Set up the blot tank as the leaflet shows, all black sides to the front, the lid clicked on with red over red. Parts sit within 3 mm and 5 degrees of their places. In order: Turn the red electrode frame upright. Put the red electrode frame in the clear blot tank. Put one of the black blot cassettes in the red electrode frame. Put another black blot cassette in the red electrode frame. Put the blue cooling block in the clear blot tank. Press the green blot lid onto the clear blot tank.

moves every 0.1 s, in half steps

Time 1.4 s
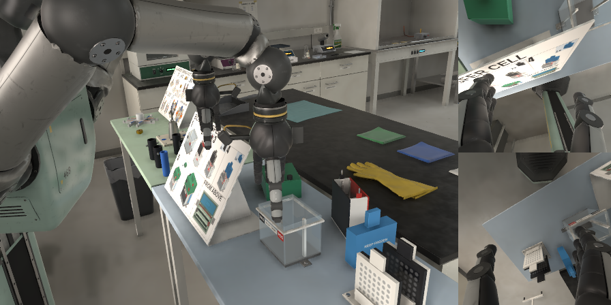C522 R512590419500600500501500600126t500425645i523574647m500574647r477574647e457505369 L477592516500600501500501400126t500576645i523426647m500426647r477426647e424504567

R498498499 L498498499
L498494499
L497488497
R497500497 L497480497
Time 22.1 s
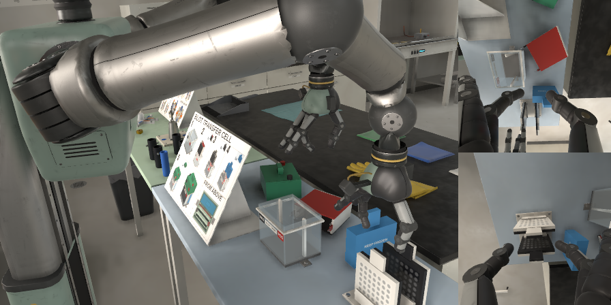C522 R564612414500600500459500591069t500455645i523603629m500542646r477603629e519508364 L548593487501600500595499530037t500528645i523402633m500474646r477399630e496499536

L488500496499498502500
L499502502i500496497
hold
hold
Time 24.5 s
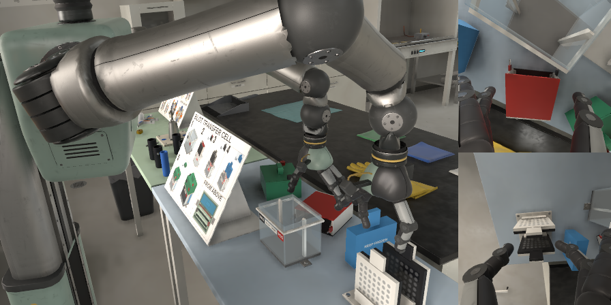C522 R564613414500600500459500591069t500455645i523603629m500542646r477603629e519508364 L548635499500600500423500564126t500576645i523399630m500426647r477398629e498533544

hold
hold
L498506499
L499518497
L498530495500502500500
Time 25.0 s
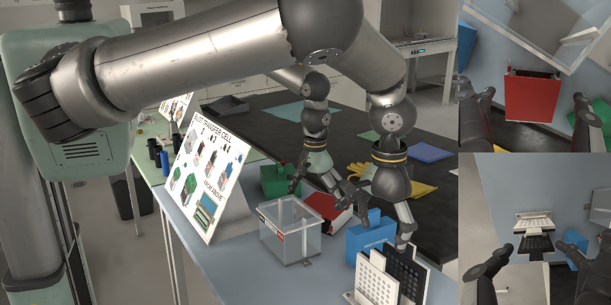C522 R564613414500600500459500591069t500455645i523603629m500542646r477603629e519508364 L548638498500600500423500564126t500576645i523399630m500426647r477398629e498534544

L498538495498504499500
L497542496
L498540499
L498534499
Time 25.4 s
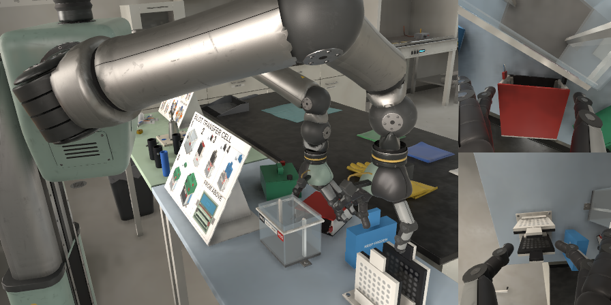C522 R564613414500600500459500591069t500455645i523603629m500542646r477603629e519508364 L548647498500600499424500565126t500576645i523399630m500426647r477398629e499540542

L498524499
L497512501
hold
hold
hold
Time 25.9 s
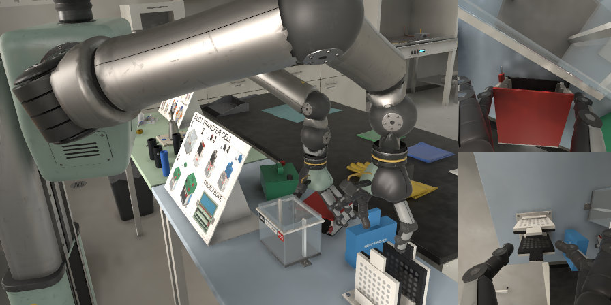C522 R564613414500600500459500591069t500455645i523603629m500542646r477603629e519508364 L548650498500600500424500565126t500576645i523399630m500426647r477398629e499542541

Lt500496500m500504500
Lt500493500m500507500
Lt500490500m500509500
Lt500490500m500498500
Lt500496501i500499499m500503501
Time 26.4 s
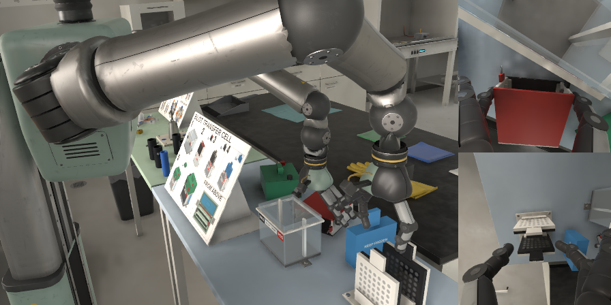C522 R564613414500600500459500591069t500455645i523603629m500542646r477603629e519508364 L548650498500600499424500565121t500567645i523399630m500428646r477398629e499542541

Lt500497502i500501501m500515504r500503503
Lt500494503i500504503m500527505r500506505
Lt500489503i500507506m500526504
Lt500485504i500507505m500522503r500506505
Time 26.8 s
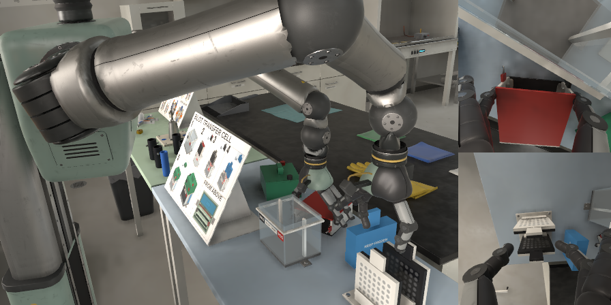C522 R564613414500600500459500591069t500455645i523603629m500542646r477603629e519508364 L548649498500600499424501565118t500570645i523404635m500435648r477403634e499542541

Lt500485503i500506505r500506505
Li500507505r500507505
Li500507504r500507505
Li500504503
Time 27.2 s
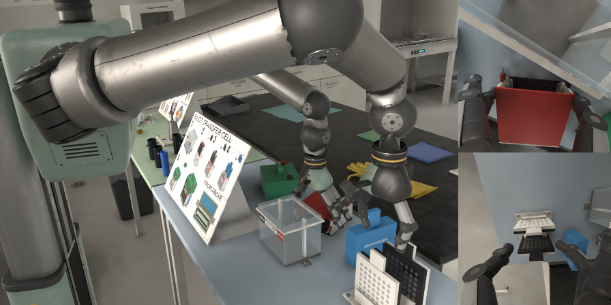C522 R564613414500600500459500591069t500455645i523603629m500542646r477603629e519508364 L548650498500600499424500565117t500569645i523411640m500434648r477410639e499542541

Li500503502r500504503
Li500504502
Li500501500r500501500
Li500501500r500499499
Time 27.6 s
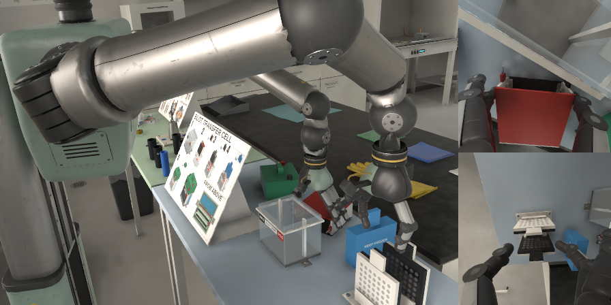C522 R564613414500600500459500591069t500455645i523603629m500542646r477603629e519508364 L548650498500600499424501565117t500569645i523415642m500434647r477414642e499542541

L498498499i500503501
hold
Li500505502
Li500505502
hold
Lm500520503
Lt500488504m500519503
L499494502t500488503m500518503
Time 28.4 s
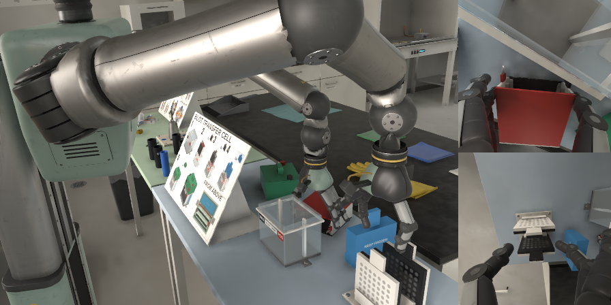C522 R564613414500600500459500591069t500455645i523603629m500542646r477603629e519508364 L548650498500600499424501565117t500569645i523422645m500434648r477416643e499542541

L501490503m500517503
L503484504t500489503m500516503
L502478505
L504474509
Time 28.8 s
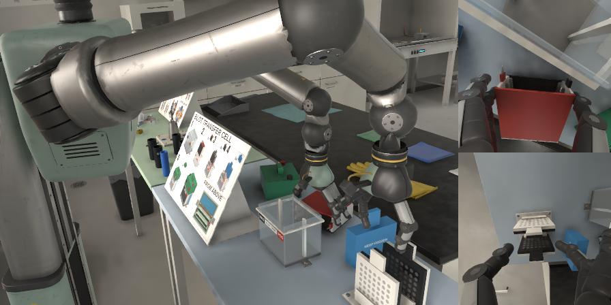C522 R564613414500600500459500591069t500455645i523603629m500542646r477603629e519508364 L549647498500600499424501565118t500569645i523422645m500434647r477416643e499540542

L505470512m500516503e506480496
L509464513
L513462515
L513466518
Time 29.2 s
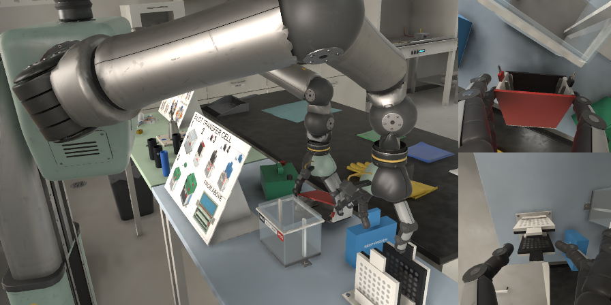C522 R564613414500600500459500591069t500455645i523603629m500542646r477603629e519508364 L551640501500600499424500565118t500569646i523422645m500434647r477416643e499536543

L513466518
L513468520
L514470521
L513476518
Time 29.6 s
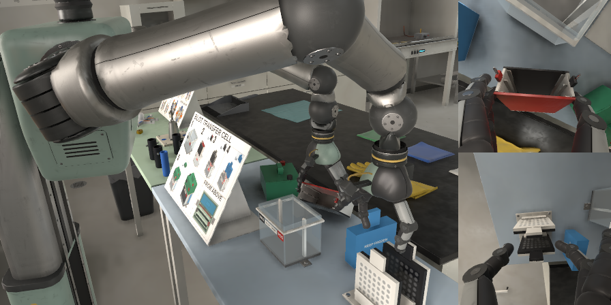C522 R564613414500600500459500591069t500455645i523603629m500542646r477603629e519508364 L554635505500600499424500565118t500569646i523422645m500434647r477416643e498532544

L511480514
L509484513
L507484513
L504486509
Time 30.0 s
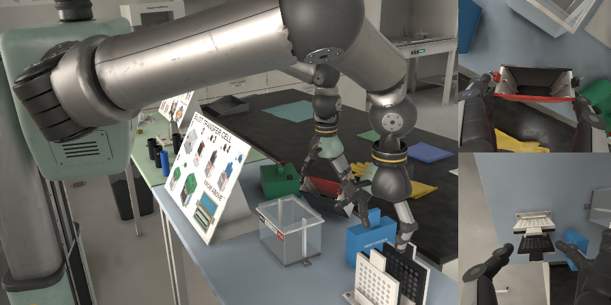C522 R564613414500600500459500591069t500455645i523603629m500542646r477603629e519508364 L557631509500600499424500565118t500569646i523422645m500434647r477416643e498531544

L504484506
L501482503m500515502
L499480502
L497482501
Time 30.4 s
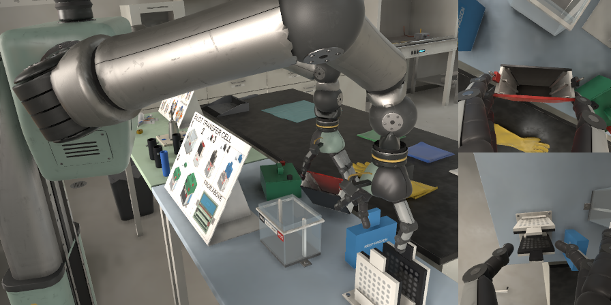C522 R564613414500600500459500591069t500455645i523603629m500542646r477603629e519508364 L558628509500600499424500565118t500569646i523422645m500433647r477416643e498529544

L497482501
L498484499
hold
L496496498
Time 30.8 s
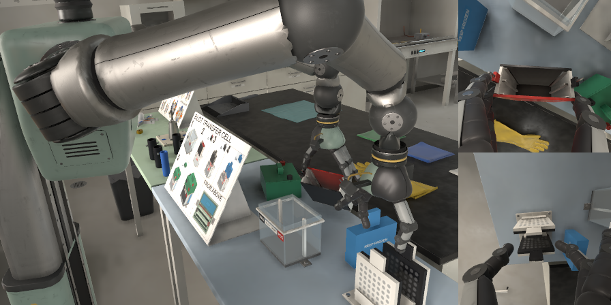C522 R564613414500600500459500591069t500455645i523603629m500542646r477603629e519508364 L558625510500600499424500565118t500569646i523422645m500433647r477416643e498528545

hold
hold
L497492501499498502500t500487503i500499500m500521504r500495497
L496488504496494504500t500478504i500498499m500535503r500494496
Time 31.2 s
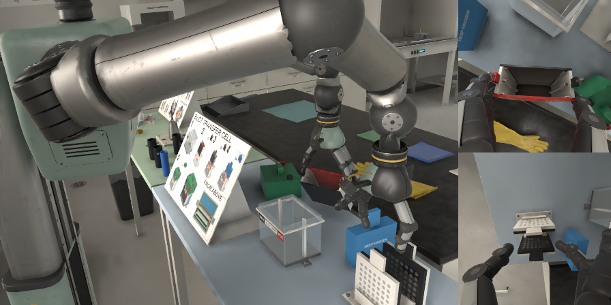C522 R564613414500600500459500591069t500455645i523603629m500542646r477603629e519508364 L558625510499600499423500564117t500568646i523422645m500434647r477414642e498528544

L495482511485486508500t500474504m500542502
L492480521475476514500t500473503i500501500r500497498e494494513
L488486532462464519500e484504523
L487496538451456522500m500542501e480528530
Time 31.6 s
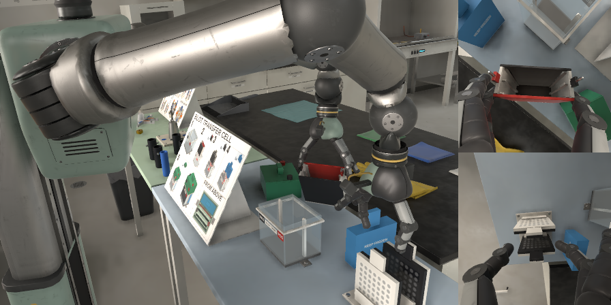C522 R564613414500600500459500591069t500455645i523603629m500542646r477603629e519507364 L557622513491598480413502550116t500567646i523422644m500434647r477413641e495527549

L485516539446452522500
L487528536448454519500
L489532526458464513500
L490534515472476506500
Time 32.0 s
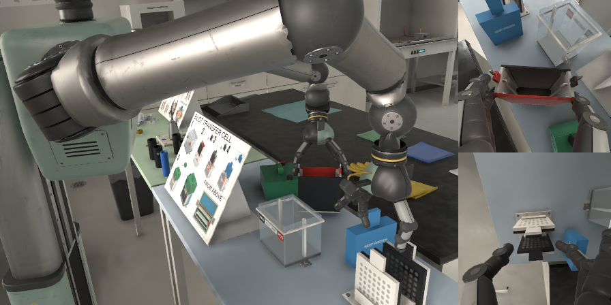C522 R564612414500600500459500591069t500455645i523603629m500542646r477603629e519508363 L555627520490582443402501518116t500567646i523422645m500434647r477412641e490539556

L493526505486486502500
L494518499493494501500
L497508496
L495504497
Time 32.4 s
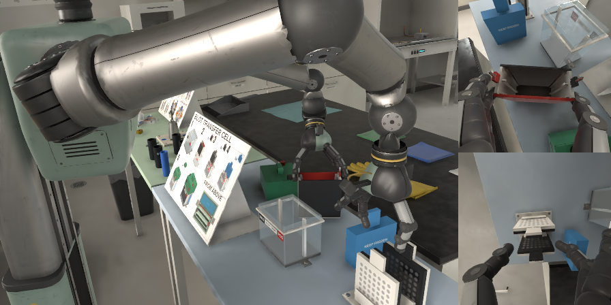C522 R564613414500600500459500591069t500455645i523603629m500542646r477603629e519508364 L555632520493577437401501512116t500567646i523422645m500434647r477412641e489544557

L496500498500500500500
L496500498
hold
hold
Lt500487503m500521503r500499500
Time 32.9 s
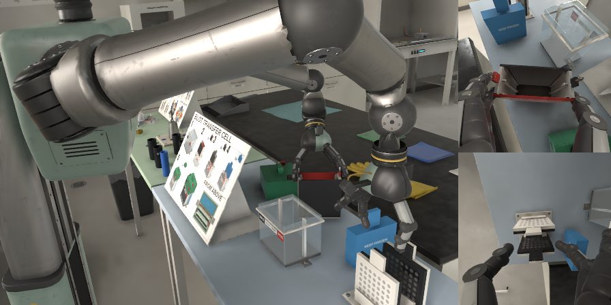C522 R564613414500600500459500591069t500455645i523603629m500542646r477603629e519508364 L555632521493577436401501512116t500567646i523422645m500434647r477412641e489544557

Lt500501500m500500501
L495496497m500500501
L496494498m500500501r500500501
L497490501t500501500
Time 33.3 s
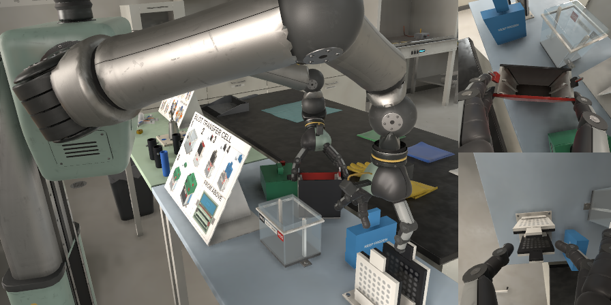C522 R564613414500600500459500591069t500455645i523603629m500542646r477603629e519508364 L555632521493577437401501512121t500570645i523422645m500431647r477412640e489544557

L497482505i500498499m500501500r500499500
L497468514500502500500t500505500i500497499m500496500r500499499
L498458521503506499500t500506500i500487493m500495500r500493495
L500448522508518497500i500483491r500491493
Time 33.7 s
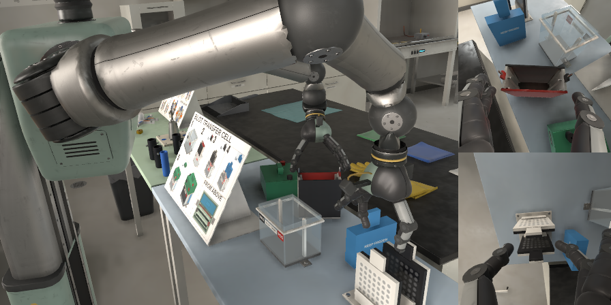C522 R564612414500600500459500591069t500455645i523603629m500542646r477603629e519508364 L555625525492578438401502516126t500575645i523414641m500426647r477409638e489540557

L499444520513532496500t500501500i500484490m500499500r500491493
L501442512520548492500i500488491r500491493
L500444500527564487500i500495496
L497456483532578480500r500496496
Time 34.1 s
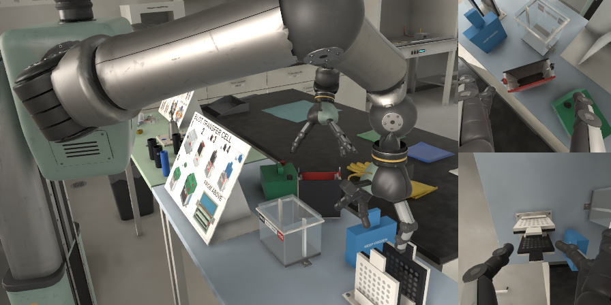C522 R564613414500600500459500591069t500455645i523603629m500542646r477603629e519508364 L556613528478588458415504553126t500575645i523402633m500426647r477399631e498526544

L492472471532586476500i500496497r500498498
L488486461529592470500i500496497
L487496458523588467500
L488504461519580467500e486472515
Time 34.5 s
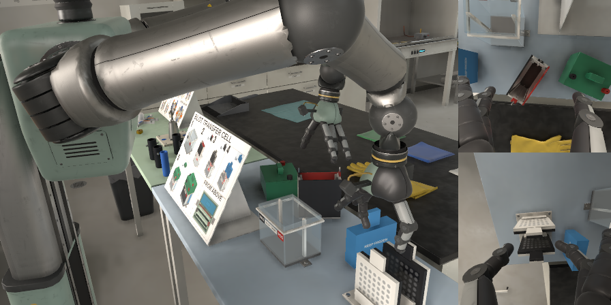C522 R564613414500600500459500591069t500455645i523603629m500542646r477603629e519508364 L554612521480597488461503592126t500575645i523399630m500426647r477398629e498512540

L490508466513570470500e486486520
L493510474505554476500e488502523
L496510480504540479500e492510521
L495510488502526487500
